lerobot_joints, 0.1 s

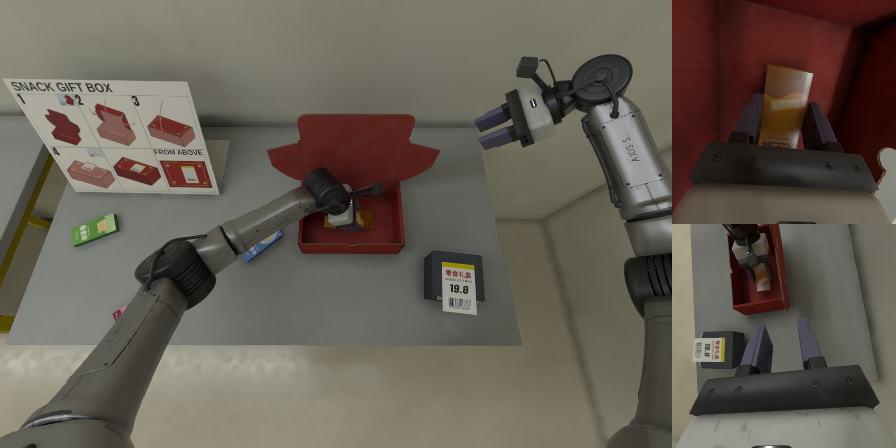R joints 54 45 -42 74 -74 87 -71, 596 -300 280, 0 74 -67, 100 0 0, 34. L joints 46 12 -70 75 -119 66 -37, 512 -47 39, 0 -42 -91, -100 0 0, 49. Torso joints 429. Head 0 69. Camera 216 0 752, 36 0 -93, 0 -100 0
{"right_j1.pos": 54.3, "right_j2.pos": 45.3, "right_j3.pos": -41.6, "right_j4.pos": 74.2, "right_j5.pos": -73.8, "right_j6.pos": 87.3, "right_j7.pos": -71.0, "right_grip.pos": 36, "left_j1.pos": 46.1, "left_j2.pos": 12.0, "left_j3.pos": -69.5, "left_j4.pos": 75.4, "left_j5.pos": -118.5, "left_j6.pos": 66.3, "left_j7.pos": -37.1, "left_grip.pos": 52, "t1.pos": 429.0, "pan.pos": 0.1, "tilt.pos": 68.8}

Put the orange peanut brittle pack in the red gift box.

{"right_j1.pos": 54.3, "right_j2.pos": 45.3, "right_j3.pos": -41.6, "right_j4.pos": 74.1, "right_j5.pos": -73.8, "right_j6.pos": 87.3, "right_j7.pos": -71.0, "right_grip.pos": 36, "left_j1.pos": 45.4, "left_j2.pos": 11.6, "left_j3.pos": -69.8, "left_j4.pos": 73.7, "left_j5.pos": -118.8, "left_j6.pos": 65.0, "left_j7.pos": -38.1, "left_grip.pos": 46, "t1.pos": 429.1, "pan.pos": 0.0, "tilt.pos": 68.8}
